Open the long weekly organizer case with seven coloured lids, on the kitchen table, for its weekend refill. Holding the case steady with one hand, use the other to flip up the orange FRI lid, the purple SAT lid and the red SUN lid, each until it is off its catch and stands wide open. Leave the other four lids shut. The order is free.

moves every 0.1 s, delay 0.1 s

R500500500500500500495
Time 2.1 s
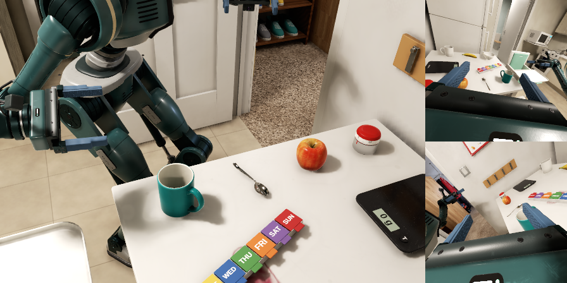C540 R449616408596506526522534409110e375647458 L525595493497506400400499503110e521627614

R507503497500502501500
R517507492499505504486
R529513486498508507500
R538517481498511509490
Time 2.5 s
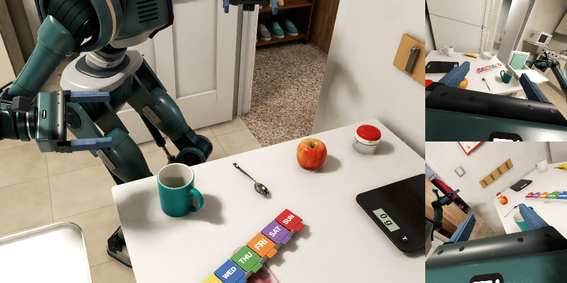C540 R453618406597510521517534407095e376647457 L525595493497506400400499503110e522627614

R544520478498513510500
R546521477497514511490
R546521477497514511500
R545521477497514511489
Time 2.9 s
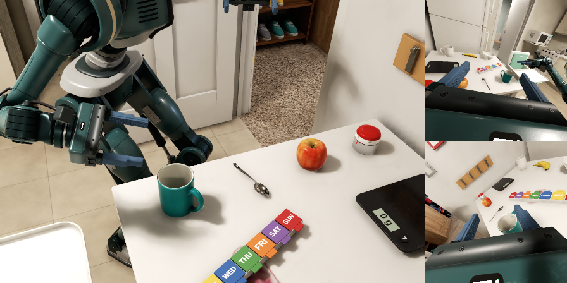C540 R474628396596527501492531405077e378647447 L525595493497506400400499503110e522627614

R544520477498514511500
R545520476498515511489e520498462
R545521477498515511500e530502463
R545521477497514511490e538504465
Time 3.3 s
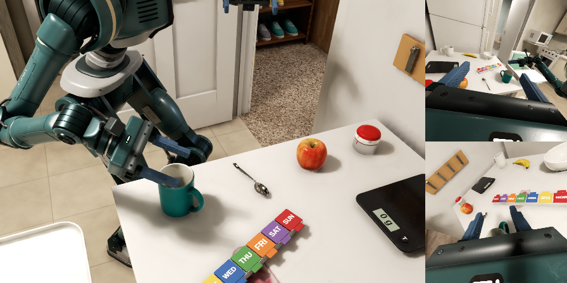C540 R493636386589542481469525408057e385646432 L525595493497506400400499503110e522627614

R544521477497514512500e545505468
R544521477498514512489
R542520478498515511500
R539520479498515511496
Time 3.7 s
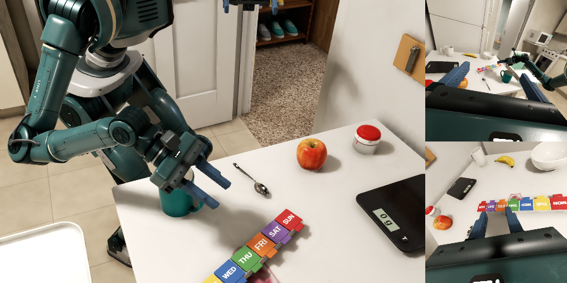C540 R509644378578553465451516415038e400648422 L525595493497506400400499503110e521627614

R535519482498513510500
R532518484498510508500
R530518486499507507500
R528519488499506506500e526486481
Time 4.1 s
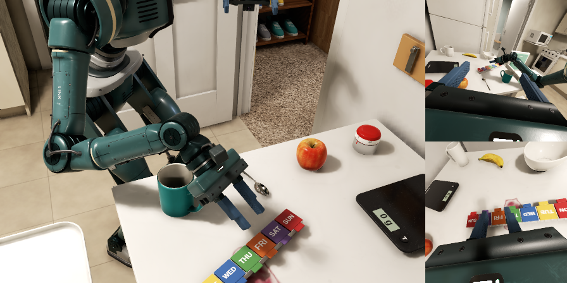C540 R525652370562561451435505424036e425650417 L525595493497506400400499503110e521627614

R525518490499506505500e514472468
R520517490499505504500e510468468
R513512493500504503500e509477479
Re504489491
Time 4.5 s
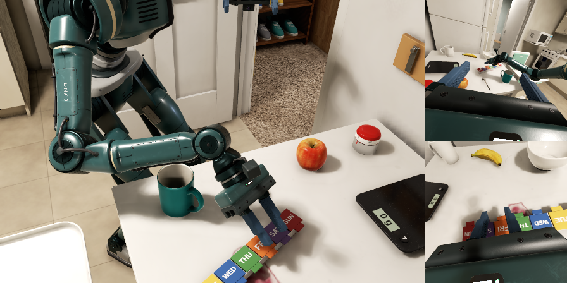C540 R533659365554564445429500430036e430639406 L525595493497506400400499503110e522627614

hold
hold
R500502500
R500508497e498498498
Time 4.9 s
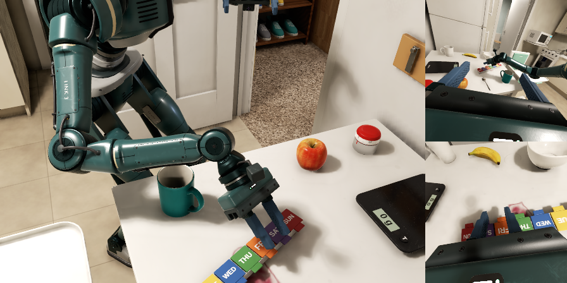C540 R533659365554564445429500430036e430638405 L525595493497506400400499503110e521627614

R499514495500501500500e496495495
R498516494e496493494
R499515497e497493494
R500513498e498493495
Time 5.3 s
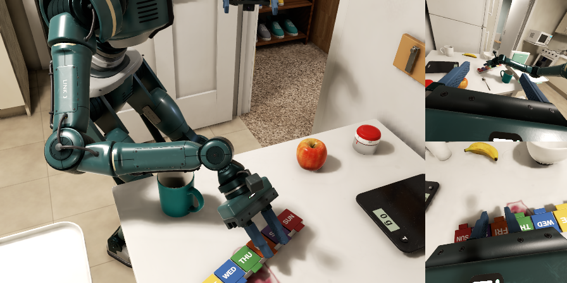C540 R533665363553564445428500431036e429636403 L525595493497506400400499503110e522627614

R500511500e499494495
R500506500e499496497
Re499498498
R500500500
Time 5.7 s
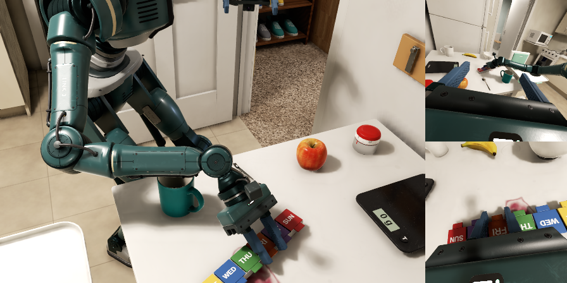C540 R533668363553564445428500431036e429634402 L525595493497506400400499503110e522627614

R500500500500500500496
hold
R500500500500500500481
hold
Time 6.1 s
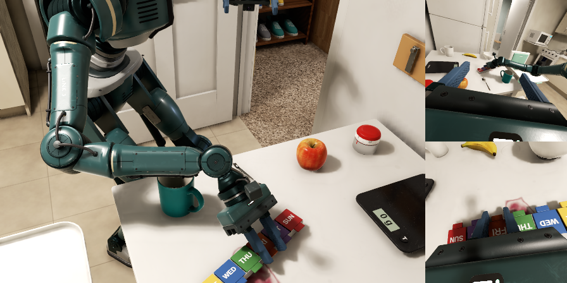C540 R533668363553564445428500431024e429634402 L525595493497506400400499503110e522627614

hold
hold
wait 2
R501488501
R503475501500501500500
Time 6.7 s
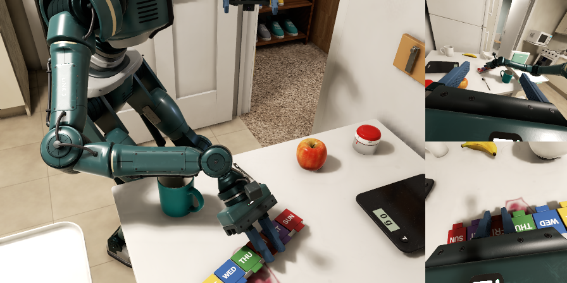C540 R533668363553564445428500431023e429634402 L525595493497506400400499503110e522627614

R510471502500505500500
R518478506500509500500e528488496
R525487510500514501500e540474491
R528491509500517501500e547469493
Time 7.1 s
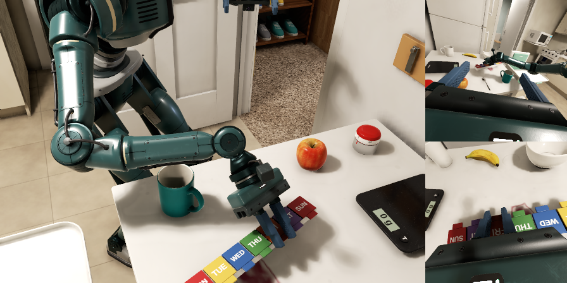C540 R540658365546564439420500440023e439628399 L525595493497506400400499503110e522627614

R528495511500517500500e550476502
R528497515500517500500e551482511
R525498517500518500500e550486518
R522499519500518500500e548490523
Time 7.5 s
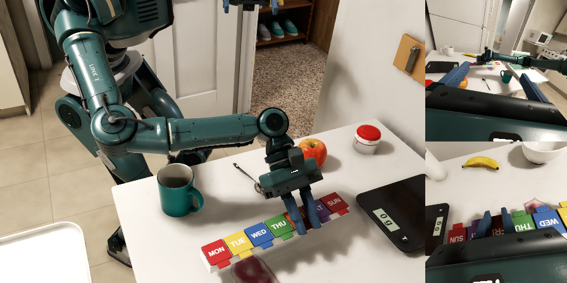C540 R550656370531564430408500460023e455621401 L525595493497506400400499503110e522627614

R517500520500518501500e543492526
R513501521500518501500e540492528
R507501521500518500500e534489526
R502500521500518500500e529488524
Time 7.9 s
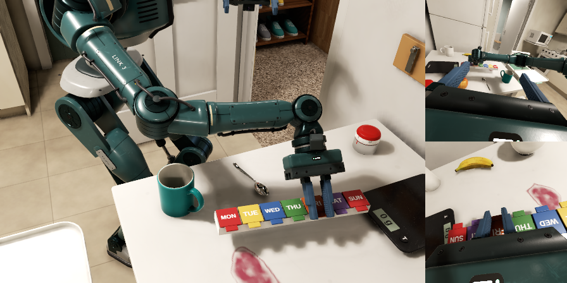C540 R557656379509564424401500489023e477616414 L525595493497506400400499503110e521627614

R496500519500518501500e524490522
R493500518501518501500e521491521
R488500516500518501500e516492517
R485500514500518500500e512492513 L499500499500500500497
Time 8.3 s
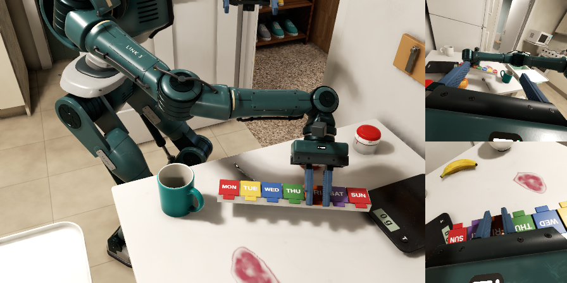C540 R554656386488564424401500515023e486612422 L525595493497506400400499503110e522627614

R481500512500518500500e508493508 L498506491502499500500
R479500509500518501500e505494506 L496513482504498500495
R476500507500519501500e503495503 L494521471506497501500
R476500506500518500500e500495498 L493526464507497501494
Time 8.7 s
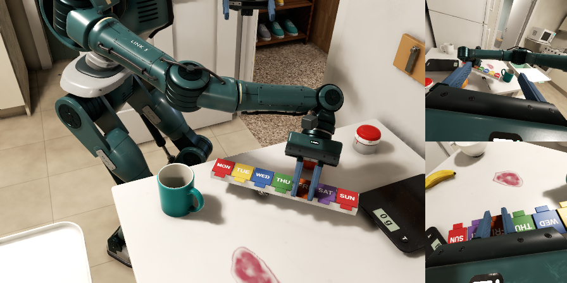C540 R545656390469564430409500541023e489609425 L524601486499511401400498501102e524633606

R473499505501518500500e498496493 L491529459508496501500
R471500504501518501500e496495491 L491530458508495500495
R471500503500519501500e496486490 L491531458509495500500
R472500502500519501500e498480490 L491531459509496501494
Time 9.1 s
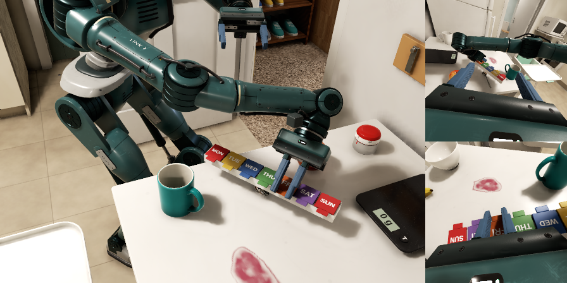C540 R534656393452564440422500563023e487606421 L520613469505523403400498494091e524644584

R471500500500519501500e497479489 L491530459509496501500
R469500500501519501500e492482486 L491530459508496501495
R469501500501518500500e491486484 L491530459508496500500
R470503500500518500500e491487486 L491531460509496501495
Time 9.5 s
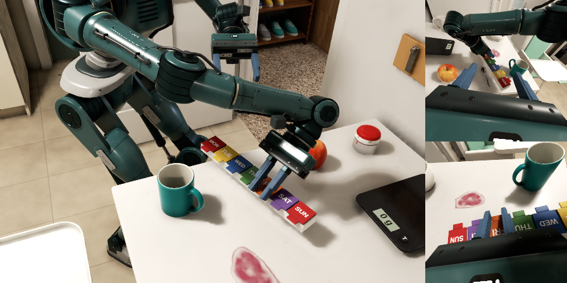C540 R523656393439564454440500580023e486600417 L517624453509533406401497489080e521648569

R471504499500518500500e490492486 L492530459509496501500
R471504499500519501500e489494487 L492530459509495501493
R473506499501519501500e488499488 L491530460509495500500e491495461
R479508500500517500500e490501490 L491529462509496500500e510479465
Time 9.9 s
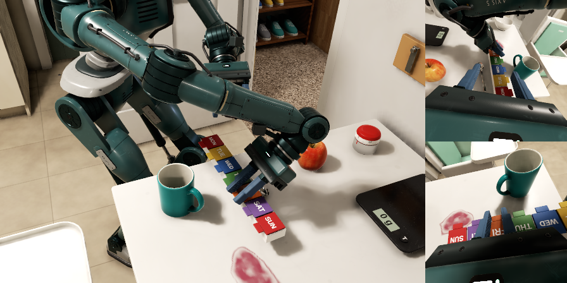C540 R509659392428564474466500594023e480596410 L513639434516546413402498482068e514649547

R484513499500511500500e493502494 L493526467507496500500e520470471
R489518499e497502498 L496523471505497501500e516472474
R494519500e501506502 L495521473504498501500e506479475
R498519501e503510504 L494520474504498501500e499484475
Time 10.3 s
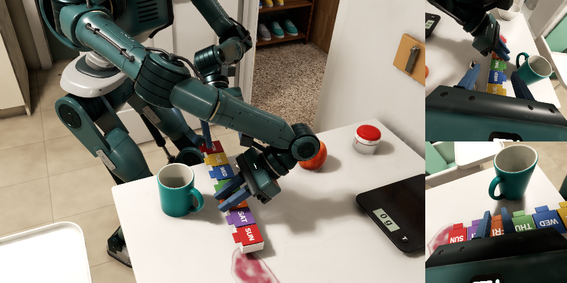C540 R504664392425564481476500597023e478597408 L510648422519553417403499477068e519640538

R500513500e502508504 L495517477503498500500e494489477
Re501503502 L496515481503499500500e492493481
R500504500501500499500 L498510488e494496489
hold
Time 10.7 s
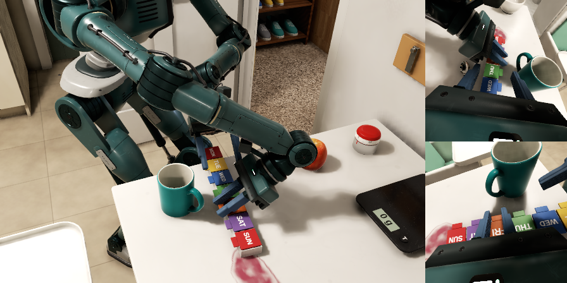C540 R504668392425564481476500597023e479599410 L508655412520557421403500475068e517635527

hold
L500500500
L500501499
L502510494500499500500e499497496
L504520489e499494492
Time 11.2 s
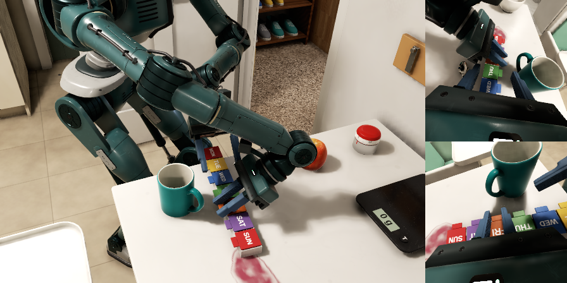C540 R504668392426564481476500597023e479599410 L508655412520557421403500475068e517634527

L505524487500499500500e499492490
L505523488e498493490
L504521490e497494491
L502517493e497495493
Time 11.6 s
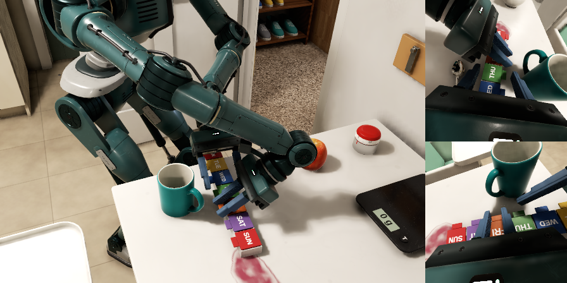C540 R504668392425564481476500597023e479599409 L510666406522557421403500474068e516631523

L501511497
hold
hold
L500500499500500500495
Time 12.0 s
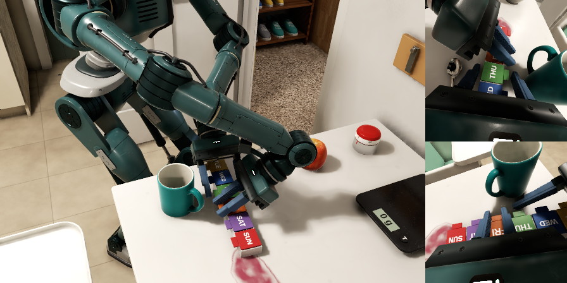C540 R504668392426564481476500597023e479599410 L510669406521557421403500474068e515631522

hold
hold
hold
L501501500501500500480
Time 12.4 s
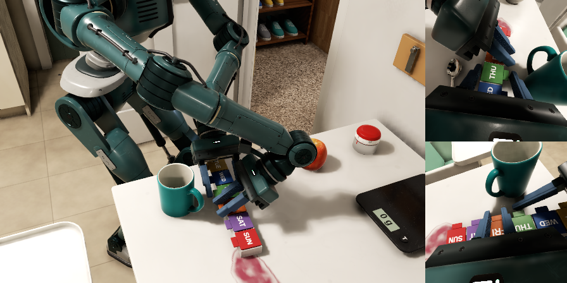C540 R504668392426564481476500597023e479599410 L510668405521557421403500474063e515631522

hold
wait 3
L500505500501500501500
L500510500503500501500
L500516500504500502500
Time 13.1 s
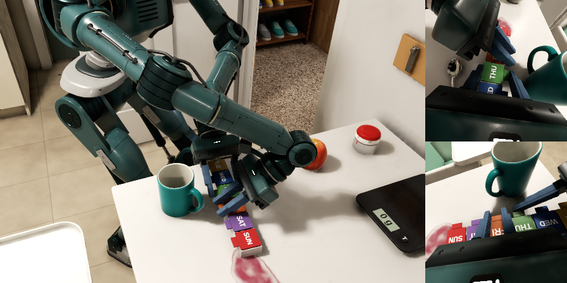C540 R504668392426564481476500597023e479599410 L510669406521558421403500474055e515630522

L500520500506500502500
L500520500
hold
hold
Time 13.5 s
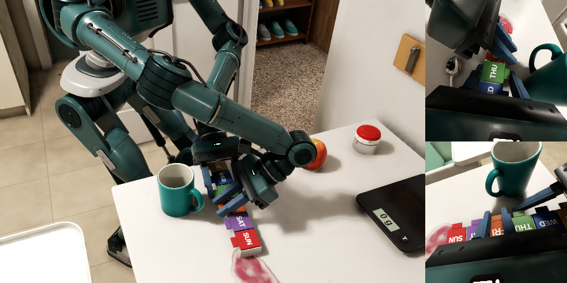C540 R504668392426564481476500597023e479599410 L510670405521560423403500474056e514630521

hold
R501499499
R501495499
R502490499501500498500
R504485500501500495500
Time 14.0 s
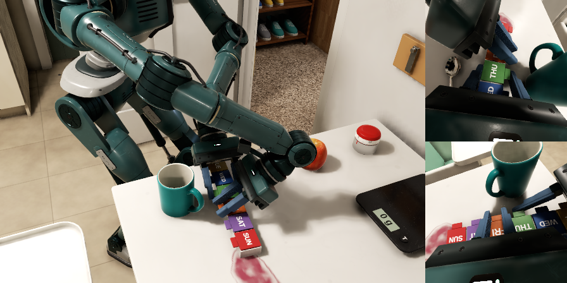C540 R504667392426565481476500597023e478598408 L510671405521560423403500474056e514630520

R507484501502500492500
R511485502503500490500
R516484504504500488504
R521485505504500487500
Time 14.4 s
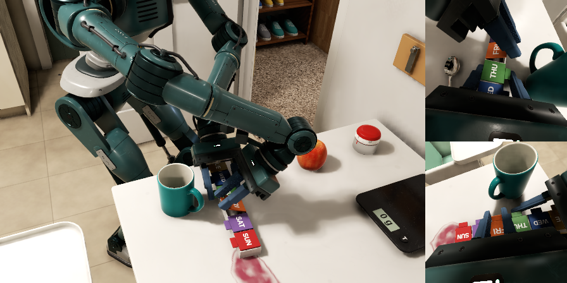C540 R506661393432571483476500597023e475593405 L510671405521560423403500474055e514630520

R524490506504499488500
R525494506504499489500
R524499506503499490500
R519502504502500493500
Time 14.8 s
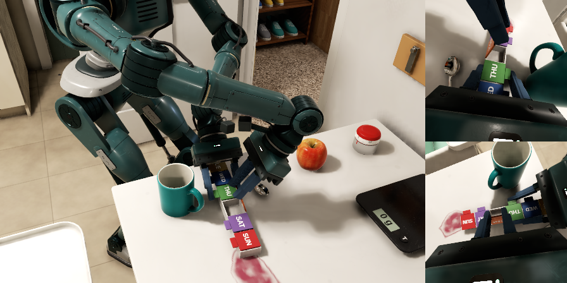C540 R514656395445582486476500597024e473588404 L510671405521560423403500474055e514630520

R513503503502500496500
R508503501
hold
R502502500501500499510
